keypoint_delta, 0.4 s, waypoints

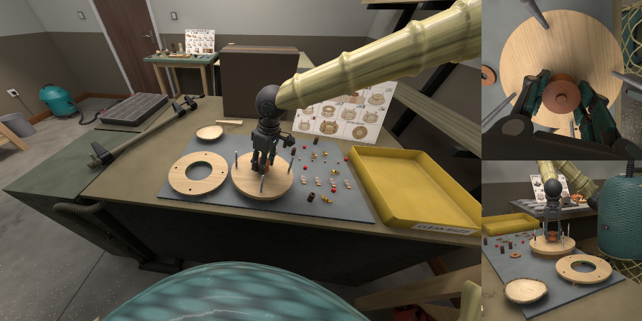R 81 412 417, -1 100 1, -61 1 -79, 50. Camera 517, 0 69 73, 100 0 0

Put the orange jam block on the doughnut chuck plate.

R501504500493500493505500508
